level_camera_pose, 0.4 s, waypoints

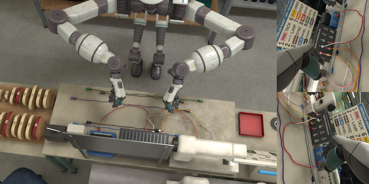R -138 1600 670, -45 81 -37, 51 -11 -86, 9, tips 22 37 153, 23 79 155, 9 55 93. L 238 1606 635, 33 82 -47, 70 13 71, 8, tips 22 -38 153, 23 -79 155, 8 -55 93. Base. Camera 1757, 1 91 42, 100 -1 0
R466900418455581463551489414009t500500500i500500500m500500500 L560902409533582453570513571008t500500500i500500500m500500500 B500500500

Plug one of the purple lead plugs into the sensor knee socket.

R427907431444581485511489401009i500499500m500500499 L546901421550581471535511593009
